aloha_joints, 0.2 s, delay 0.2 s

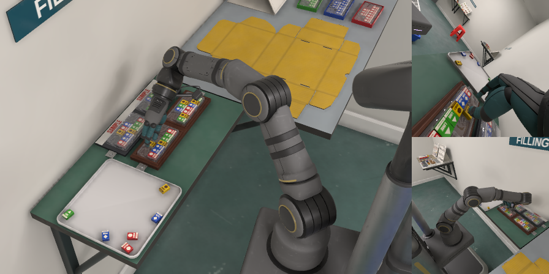R joints 45 38 15 73 39 89 -123, 487 -131 846, 14 23 -96, 12 96 25, 13, tips 13 21 104, 13 58 105, 5 37 62. Torso joints 373. Base. Camera 72 717 1829, 21 -66 -72, -95 -31 1
[0.777, 0.669, 0.263, 1.276, 0.681, 1.556, -2.147, 0.17, 0.013, 0.021, 0.104, 0.013, 0.058, 0.105, 0.005, 0.037, 0.062, 0.373, 0.000, 0.000, 0.000]

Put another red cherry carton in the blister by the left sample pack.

[0.632, 0.469, 0.333, 1.531, 0.617, 1.455, -2.110, 0.17, 0.013, 0.021, 0.104, 0.012, 0.058, 0.105, 0.005, 0.037, 0.062, 0.373, 0.000, 0.000, 0.000]
